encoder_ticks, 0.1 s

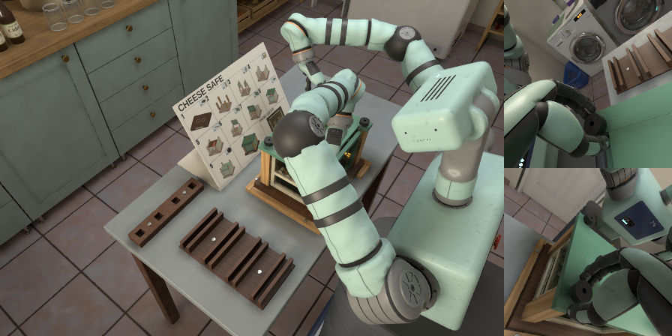R joints 117 61 -100 66 -94 144 -5, 522 -257 212, 0 1 -100, -93 37 1, 34, tips 13 16 104, 20 63 105, 5 63 105. L joints 140 21 -96 90 -88 133 -29, 353 -27 212, 0 0 -100, 40 -91 0, 34, tips 13 -16 104, 20 -63 105, 6 -63 105. Torso joints 166. Base. Camera 127 564 917, 40 -52 -76, -79 -61 0
3375,2742,913,2804,975,3691,1988,34,13,16,104,20,63,105,5,63,105,3643,2289,951,3074,1047,3564,1717,34,13,-16,104,20,-63,105,6,-63,105,166,0,0,2048

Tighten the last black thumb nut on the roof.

3476,2671,749,2813,863,3779,1601,35,13,16,104,20,63,105,6,63,105,3560,2330,998,3044,1142,3526,2016,34,13,-15,104,20,-63,105,6,-62,105,166,0,0,2048
